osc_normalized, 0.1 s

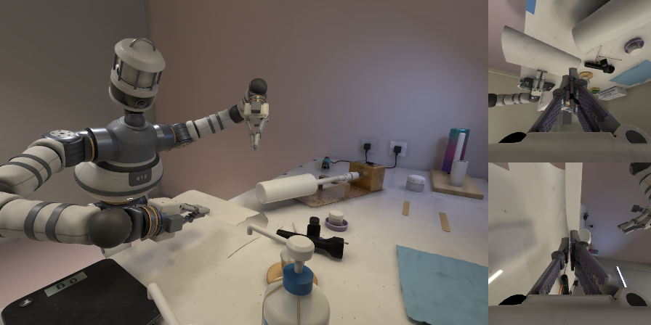R 488 -65 69, -7 97 -25, 1 25 97, 1. L 499 173 224, 29 -50 -81, 86 50 0, 0. Camera 915 -441 337, -58 78 -23, 80 60 1

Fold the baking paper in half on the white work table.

[-0.021, -0.035, -0.049, -0.047, 0.004, -0.030, 1.00, -0.006, -0.078, -0.056, 0.000, 0.000, 0.000, 1.00]
